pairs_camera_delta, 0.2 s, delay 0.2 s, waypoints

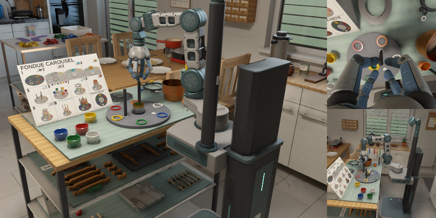R -124 -170 1636, -2 92 39, 96 12 -24, 31, tips 0 -25 158, 25 0 158, 0 25 157, -25 0 157. Base. Camera 673, 1 -92 -39

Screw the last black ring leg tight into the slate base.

position x=+62 y=-43 z=-11 rotation rx=+0.3 ry=-26.7 rz=-11.3 grip=+2 thumb thumb_x=+0 thumb_y=-1 thumb_z=+0 index index_x=+1 index_y=+0 index_z=+0 middle middle_x=+0 middle_y=+1 middle_z=+0 ring ring_x=-1 ring_y=+0 ring_z=+0 | base forward=+0 left=+0 turn_left=-0.1
